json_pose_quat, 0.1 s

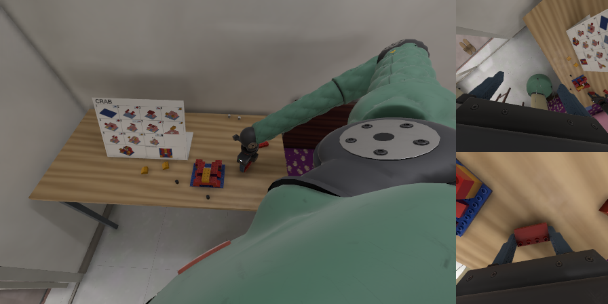R 440 -429 749, 0 0 -100, 25 -97 0, 62. L 733 322 1315, 0 0 -100, 0 -100 0, 110. Head -39 54. Camera 118 -48 1552, 45 -37 -82, -63 -78 0
{"right": {"position": [0.440, -0.429, 0.749], "rotation": [0.001, -0.992, -0.128, 0.000], "gripper": 0.062}, "left": {"position": [0.733, 0.322, 1.315], "rotation": [0.001, -1.000, 0.000, 0.001], "gripper": 0.110}, "head": [-0.683, 0.949]}

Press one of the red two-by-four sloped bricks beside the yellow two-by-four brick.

{"right": {"position": [0.452, -0.397, 0.776], "rotation": [0.001, -0.986, -0.167, 0.000], "gripper": 0.053}, "head": [-0.681, 0.949]}
